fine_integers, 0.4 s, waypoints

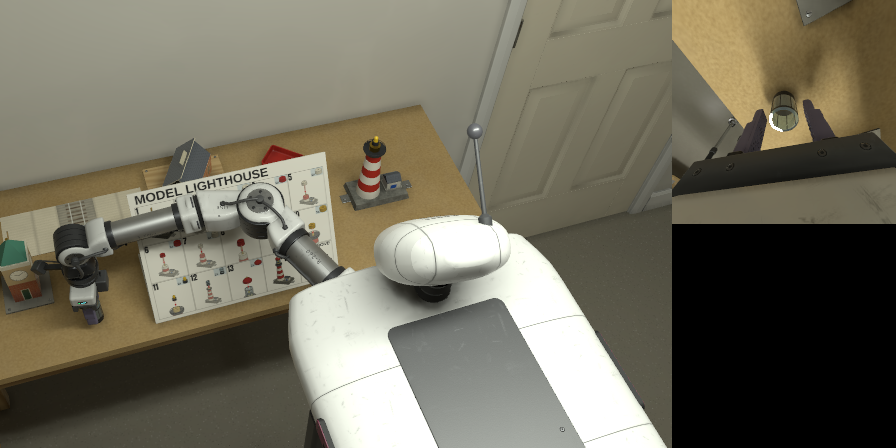R 621 492 41, -1 -1 -100, 98 -21 -1, 52. Base. Camera -363 426 1548, 55 -27 -79, -35 -94 7
62145,49158,4092,24413,19769,-130,5188,0,0,0

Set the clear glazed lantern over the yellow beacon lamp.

62145,49182,4100,24412,19772,-134,3380,0,20,1
